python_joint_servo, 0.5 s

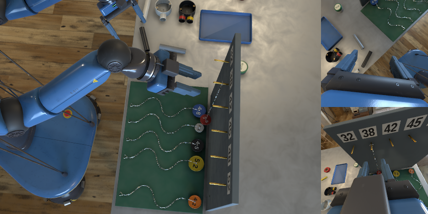R joints -30 25 97 -23 -69 23, 681 37 1172, 85 6 -53, 8 -100 0, 37. L joints 24 -9 119 24 -90 108, 447 282 984, 46 -24 -86, -73 -65 -21, 94. Torso joints 801. Camera 653 -308 1973, -5 32 -95, 99 17 0
right.servo_j([-0.524, 0.439, 1.695, -0.405, -1.199, 0.400])
right.gripper.move(0.037)
left.servo_j([0.427, -0.158, 2.076, 0.422, -1.563, 1.892])
left.gripper.move(0.094)
torso.move(0.801)

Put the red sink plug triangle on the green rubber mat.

right.servo_j([-0.486, 0.564, 1.524, -0.380, -1.144, 0.387])
right.gripper.move(0.027)
left.servo_j([0.427, -0.159, 2.078, 0.422, -1.564, 1.892])
